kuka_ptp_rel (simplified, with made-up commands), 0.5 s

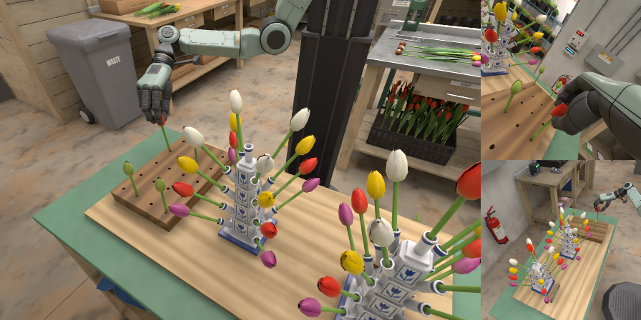R joints 65 21 74 56 -81 -76, 486 -419 994, 33 9 -94, 93 15 34, 23, tips 20 35 149, 30 76 150, 8 77 149, -13 50 72. Torso joints 826. Camera 1029 113 1431, -68 -32 -66, -41 91 -2

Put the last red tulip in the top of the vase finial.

PTP_REL {A1 -2.08, A2 -2.09, A3 9.81, A4 -1.22, A5 -2.88, A6 7.40}
GRIP(7.5)
